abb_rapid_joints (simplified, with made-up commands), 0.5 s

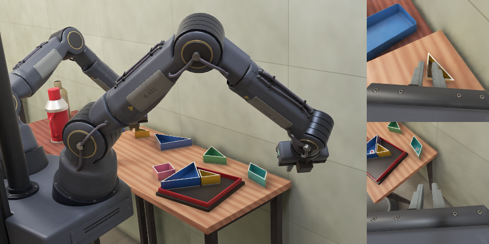R joints 67 34 12 83 33 59 60, 421 -526 842, 54 46 -70, 64 -77 0, 16. L joints 1 68 -3 74 84 -42 119, 677 289 723, 49 49 -72, 71 -71 0, 16. Torso joints 454. Camera -597 -1005 1375, 73 59 -34, 61 -79 -7
T_ROB_R: MoveAbsJ [67.2,34.1,11.8,83.0,32.5,59.1,60.3], v10, fine, tool0;
T_ROB_R: g_MoveTo 16.0;
T_ROB_L: MoveAbsJ [0.8,68.1,-2.9,73.7,84.2,-41.9,118.6], v10, fine, tool0;
T_ROB_L: g_MoveTo 15.6;
Set_torso [453.9];

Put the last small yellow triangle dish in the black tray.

T_ROB_L: MoveAbsJ [1.1,69.7,-3.2,73.0,83.1,-41.5,119.9], v30, fine, tool0;
